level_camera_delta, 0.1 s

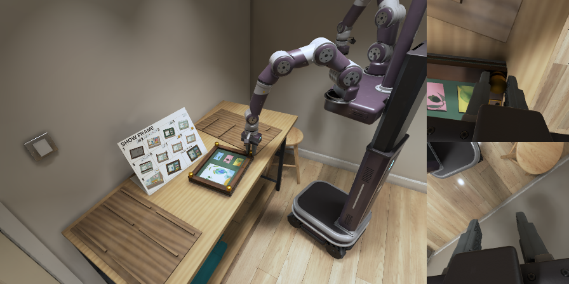R 727 552 1448, -1 100 0, -48 -1 87, 50. L 132 807 963, 0 100 0, 83 0 -55, 24. Base. Camera 870, -6 60 80, 100 9 0

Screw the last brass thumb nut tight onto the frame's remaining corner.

R500500500500500500500 L500501500500554500491 B500500500
